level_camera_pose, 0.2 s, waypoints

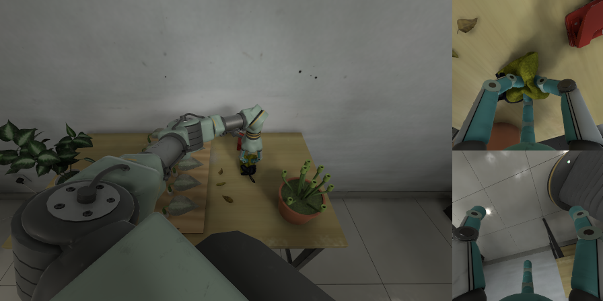R 475 503 -183, 0 100 0, -65 0 76, 142, tips 0 -82 147, 71 41 147, -71 41 147. L 104 655 567, 0 100 0, 6 0 100, 10, tips 0 15 145, 11 -5 142, -10 -5 142. Base. Head 40 46. Camera 703, 0 72 69, 100 0 0
R619626204500600500435500576142t500500500i500500500m500500500 L526664392500600500506500600010t500500500i500500500m500500500 B500500500 E500500

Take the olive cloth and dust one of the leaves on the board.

L526656392500600500506500600032t500468477i465519468m535519467
